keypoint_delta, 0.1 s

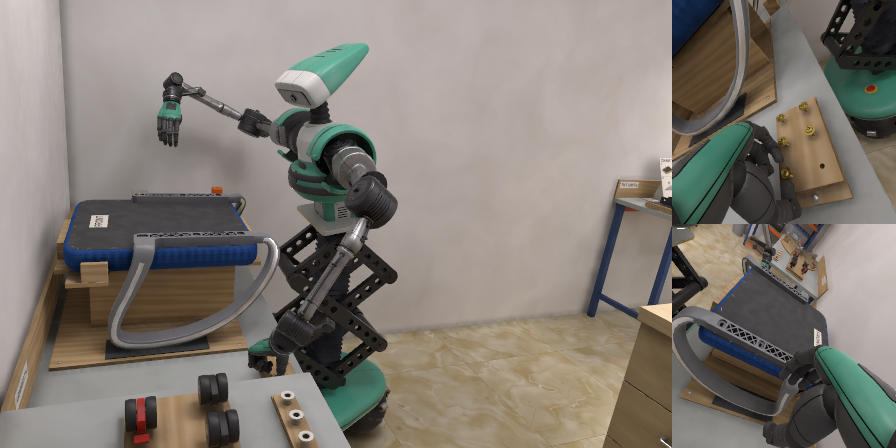R -542 319 1828, 1 100 0, 20 0 -98, 56, tips 15 12 124, 21 82 125, 4 82 125, -13 83 121, -28 84 110. L -81 729 1061, -1 100 1, 57 2 -82, 13, tips 18 -27 107, 17 -67 108, 6 -43 74, -10 -40 66, -21 -39 60. Base. Camera 739, 3 30 95, 99 -10 0

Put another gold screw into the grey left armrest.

R500500500499500505501500496t500500500m500500500r500500500l500500500 L501500500496499506504500494t500495500i501505500m500500499r500500500l500500500 B500500500
